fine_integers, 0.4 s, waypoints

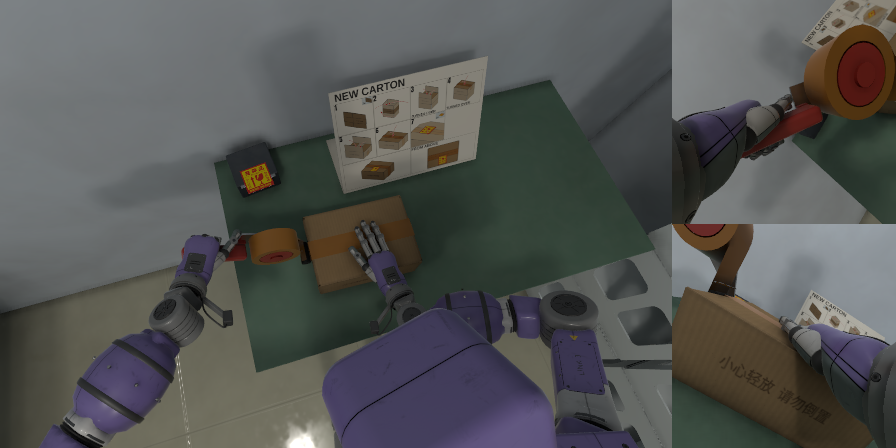R 480 24 49, 46 22 -86, 84 21 50, 28, tips 59 102 74, 28 140 101, 8 150 106, -16 142 100. L 482 384 189, 39 14 -91, -91 19 -36, 0, tips 63 -97 79, 21 -39 76, 4 -39 70, -12 -41 65. Base. Camera 233 122 987, 35 -2 -94, -4 -100 0
47986,2425,4857,17072,22424,6811,2782,5945,10220,7419,2827,14015,10104,768,14990,10584,-1562,14229,10010,48200,38409,18899,-17678,20827,-2022,0,6342,-9659,7856,2130,-3893,7639,420,-3920,7019,-1197,-4140,6545,0,0,0

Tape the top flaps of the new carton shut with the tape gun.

47785,2482,4439,17080,22664,6543,2565,5545,10420,7419,2727,14315,9604,434,14818,10813,-1453,13713,10553,48213,38453,19112,-17571,20612,-1804,0,6467,-9515,7982,2159,-3921,6956,485,-4176,6365,-1199,-4242,6040,-12,7,8
